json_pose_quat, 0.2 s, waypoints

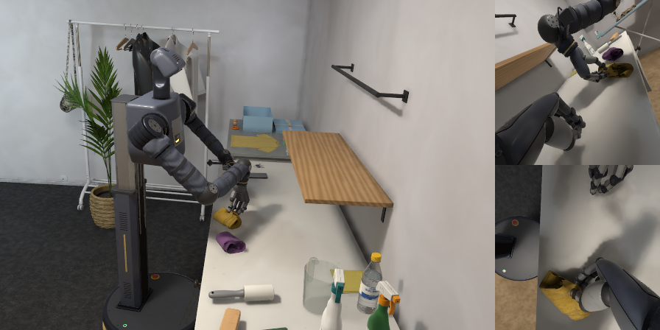R 361 20 154, -29 -65 -70, 29 64 -72, 1, tips 17 44 122, 20 61 126, 4 59 125, -13 54 122, -27 55 109. L 350 240 156, 26 -29 -92, -63 68 -39, 0, tips 10 -42 121, 21 -48 125, 4 -51 126, -13 -51 122, -27 -53 109. Base. Camera 683 -1699 1042, -14 93 -35, 98 17 6
{"right": {"position": [0.361, 0.020, 0.154], "rotation": [0.082, -0.195, -0.901, 0.379], "gripper": 0.001, "thumb": [0.017, 0.044, 0.122], "index": [0.020, 0.061, 0.126], "middle": [0.004, 0.059, 0.125], "ring": [-0.013, 0.054, 0.122], "little": [-0.027, 0.055, 0.109]}, "left": {"position": [0.350, 0.240, 0.156], "rotation": [0.070, -0.358, 0.913, -0.184], "gripper": 0.000, "thumb": [0.010, -0.042, 0.121], "index": [0.021, -0.048, 0.125], "middle": [0.004, -0.051, 0.126], "ring": [-0.013, -0.051, 0.122], "little": [-0.027, -0.053, 0.109]}, "base": [0.000, 0.000, 0.000]}

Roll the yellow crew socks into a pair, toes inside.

{"right": {"position": [0.363, 0.023, 0.147], "rotation": [0.083, -0.187, -0.896, 0.395], "gripper": 0.000, "thumb": [0.021, 0.077, 0.102], "index": [0.020, 0.036, 0.115], "middle": [0.005, 0.050, 0.120], "ring": [-0.013, 0.053, 0.122]}, "left": {"position": [0.350, 0.238, 0.156], "rotation": [0.070, -0.357, 0.913, -0.186], "thumb": [0.009, -0.043, 0.120], "index": [0.021, -0.047, 0.124], "middle": [0.004, -0.050, 0.125]}}
